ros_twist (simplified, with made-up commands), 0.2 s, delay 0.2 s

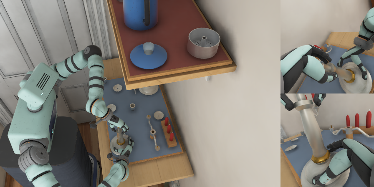R 474 -84 39, -41 76 -50, 86 51 7, 81, tips 11 -7 102, 20 89 104, 5 87 105. L 471 -82 171, 0 0 -100, -97 23 0, 33, tips 13 -17 104, 20 -60 105, 6 -65 105. Base. Camera 571 -737 1273, 1 63 -78, 100 -5 -3

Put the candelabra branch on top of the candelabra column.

right_twist: {linear: {x: 0.045, y: -0.078, z: 0.079}, angular: {x: -0.12, y: -0.05, z: -0.05}}
right_gripper: {position: 0.081}
right_thumb: {thumb_x: 0.008, thumb_y: -0.015, thumb_z: 0.001}
right_index: {index_x: 0.000, index_y: 0.000, index_z: 0.000}
right_middle: {middle_x: 0.002, middle_y: 0.027, middle_z: -0.004}
left_twist: {linear: {x: -0.005, y: 0.024, z: 0.139}, angular: {x: 0.00, y: 0.00, z: 0.00}}
left_gripper: {position: 0.041}
left_thumb: {thumb_x: 0.008, thumb_y: -0.011, thumb_z: 0.001}
left_index: {index_x: 0.000, index_y: 0.000, index_z: 0.000}
left_middle: {middle_x: 0.000, middle_y: 0.001, middle_z: -0.005}
cmd_vel: {linear: {x: 0.000, y: 0.000}, angular: {z: 0.00}}
